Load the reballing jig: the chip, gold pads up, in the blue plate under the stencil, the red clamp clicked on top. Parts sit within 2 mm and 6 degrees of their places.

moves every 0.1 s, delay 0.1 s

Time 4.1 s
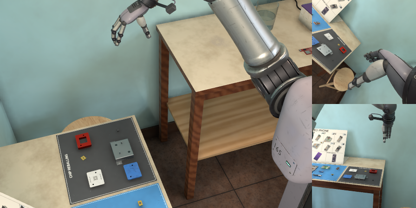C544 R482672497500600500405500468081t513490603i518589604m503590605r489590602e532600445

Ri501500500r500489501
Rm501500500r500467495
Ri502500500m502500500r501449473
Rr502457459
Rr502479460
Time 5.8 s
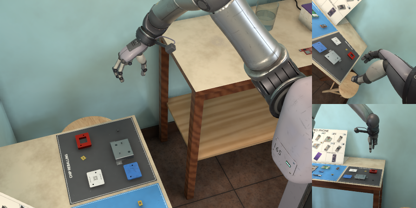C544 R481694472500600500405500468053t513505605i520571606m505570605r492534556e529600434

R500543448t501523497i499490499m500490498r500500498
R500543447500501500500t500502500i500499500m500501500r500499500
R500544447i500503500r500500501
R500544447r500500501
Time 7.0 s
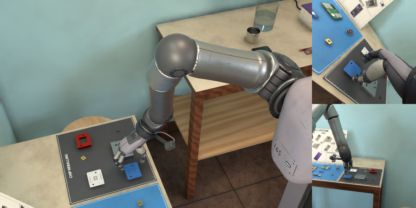C544 R481740431500600500405500469050t513508605i519571605m505570605r492534556e509628415

hold
hold
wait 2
R501498499
hold
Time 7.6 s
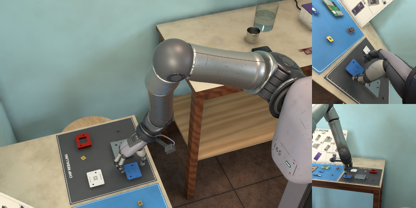C544 R481741431500600500405500469050t513508605i519571605m505570605r492534556e509628415

R501498499
hold
hold
R500506500
R500513499
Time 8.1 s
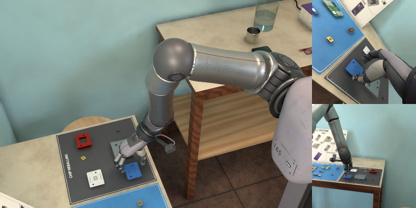C544 R481741431500600500405500469050t513508605i519571605m505570605r492534556e509629415

R500517499
R501516499
hold
R501504500
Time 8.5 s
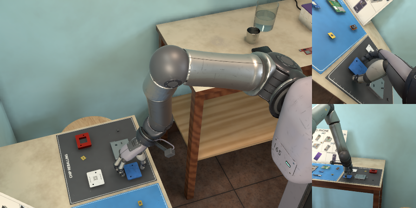C544 R481746431500600500405500469050t513508605i519571605m505570605r492534556e507634415

hold
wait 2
R501500499t500504500i500495500m500495500
R500500499
Rt500504500i500495500m500495500
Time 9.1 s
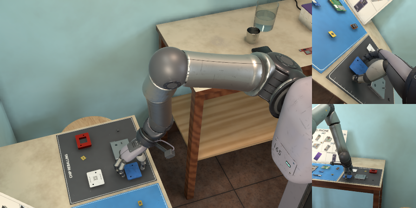C544 R481747431500600500405500469046t513509605i519569605m505568605r492534556e507634415

Rt500504500i500495500m500495500
R501500500t500499500i500495500m500495500
Rt500501500i501500500m500499500
Rt500506499i500499500m500499499r500500499
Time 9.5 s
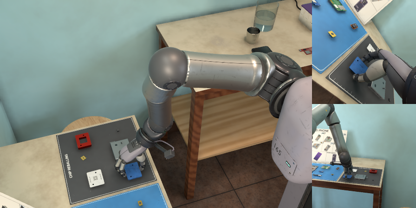C544 R480747431500600500405500469042t513510605i520564605m505564606r492534556e507634416

R501498499t500509499r500500497
R501489499i500497500m500497499
R499480502m500496499
R494475515i500496499r500500498
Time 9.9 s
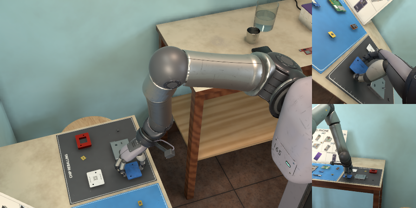C544 R480744432500600500405500469040t513512605i520565606m505565605r492534553e508632416

R488477530r500500498
R481484543t501507499r500500498e498492533
R478493549
R481502542r500501498
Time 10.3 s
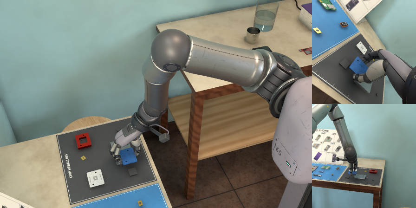C544 R475738444500600500405500469040t513512604i520565605m505565605r492534551e508628425

R487508530
R494508516
hold
hold
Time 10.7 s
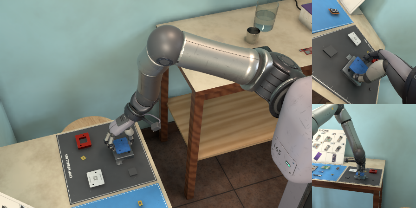C544 R471741452500600500405500469040t513512604i520565605m505565605r492535549e506631432

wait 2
R500500499
R500501499
R500502499
R501503499
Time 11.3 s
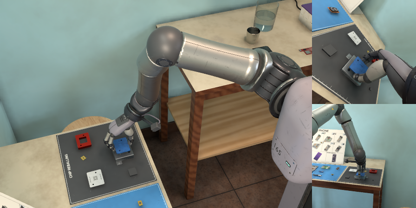C544 R471741452500600500405500469040t513512604i520565605m505565605r492535549e506632432

hold
R501502499
R501502499
R501502500
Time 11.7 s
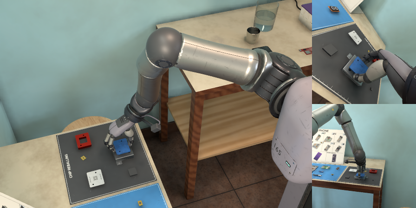C544 R471743452500600500405500469040t513512604i520565605m505565605r492535549e505633432

hold
R500500499
hold
hold
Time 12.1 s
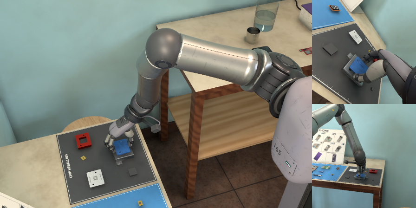C544 R471743452500600500405500469040t513512604i520565605m505565605r492535549e505633432

hold
Rt501505500i499497500m500497500
R501497499t500502500i500499500m500499500
R501494499t500499500i500501500m500501500
R501490499t500498500i500502500m500502500
R501486499t500497500i500504500m500504500
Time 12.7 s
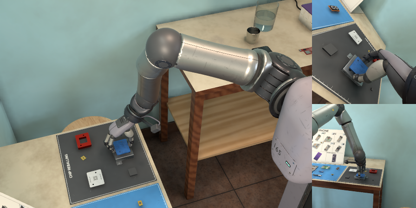C544 R471742452500600500405500469043t513510604i520565605m505566605r492535549e506632432

R501484500t500497500
R501487500t500498500i500503500m500503500r500500502
Ri500502500m500502500r500499504
Rr500499505
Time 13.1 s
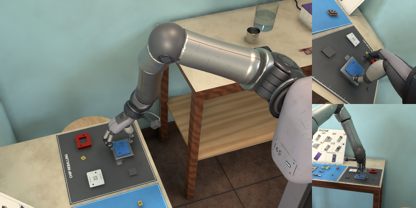C544 R471738452500600500405500469049t513508604i520569605m505569605r492535550e507628431

Ri500501500m500501500
Rr500500502
Rr500500501
Rt500499501i499503501m500496499r500500501
Rt500493501i497509501m499485491
